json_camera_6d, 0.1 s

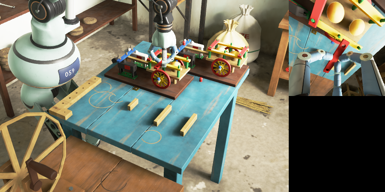R 75 -128 1374, 1 81 58, 86 29 -41, 15, tips 0 -20 132, 11 8 131, -11 8 131. Base. Camera 849, -1 -81 -58
{"arm": {"position": [0.075, -0.128, 1.374], "rotation": [0.503, -0.505, 0.701, 0.864, 0.286, -0.414], "gripper": 0.015, "thumb": [0.000, -0.020, 0.132], "index": [0.011, 0.008, 0.131], "middle": [-0.011, 0.008, 0.131]}, "base": [0.000, 0.000, 0.000]}

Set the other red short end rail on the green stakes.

{"arm": {"position": [0.120, -0.142, 1.395], "rotation": [0.502, -0.510, 0.699, 0.865, 0.282, -0.415], "gripper": 0.001, "thumb": [0.000, -0.015, 0.129], "index": [0.008, 0.004, 0.129], "middle": [-0.009, 0.005, 0.129]}, "base": [0.000, 0.000, 0.000]}
